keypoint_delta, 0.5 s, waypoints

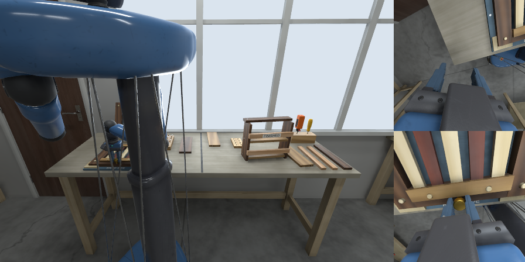R -505 591 963, -1 100 0, 100 1 4, 29. L -846 402 986, -7 99 8, 86 10 -50, 63. Base. Camera 648, 0 38 92, 100 0 0

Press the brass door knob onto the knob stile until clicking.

R499497500530500501473499499 L500500500 B500500500
